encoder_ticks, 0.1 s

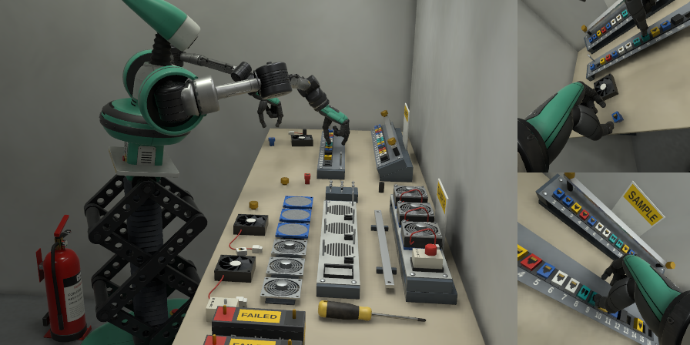R joints 110 9 -112 69 71 -71 90, 646 -18 921, -1 3 -100, 92 -40 -2, 20, tips 14 22 124, 15 72 125, 6 44 74, -10 40 66, -21 39 59. L joints 122 70 -116 128 62 -60 60, 481 207 944, 1 1 -100, -99 12 -1, 20, tips 15 -23 124, 15 -71 125, 7 -43 74, -10 -41 66, -21 -39 60. Torso joints 224. Base. Camera -261 -1990 1509, 29 91 -31, 95 -30 -1
3297,2155,774,2830,2856,1245,3069,20,14,22,124,15,72,125,6,44,74,-10,40,66,-21,39,59,3434,2841,733,3500,2753,1363,2727,20,15,-23,124,15,-71,125,7,-43,74,-10,-41,66,-21,-39,60,224,0,0,2048

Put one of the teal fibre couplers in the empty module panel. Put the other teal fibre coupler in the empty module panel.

3303,2149,754,2833,2855,1247,3079,20,15,22,125,15,70,125,6,44,74,-10,40,65,-21,39,59,3434,2837,734,3493,2758,1364,2724,20,14,-22,124,14,-72,125,7,-43,75,-10,-41,66,-21,-39,60,223,0,0,2048
